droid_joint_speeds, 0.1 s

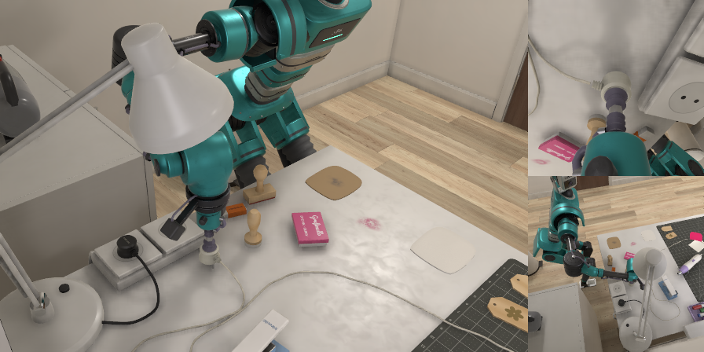R joints 67 95 -48 77 -83 79 -139, 355 -546 43, 0 0 -100, -85 -52 0, 0. Torso joints 319. Camera 888 -941 663, -59 57 -58, 67 74 4

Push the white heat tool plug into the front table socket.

[0.04, 0.06, 0.09, 0.05, 0.00, 0.13, 0.02, 1.00, 0.000]
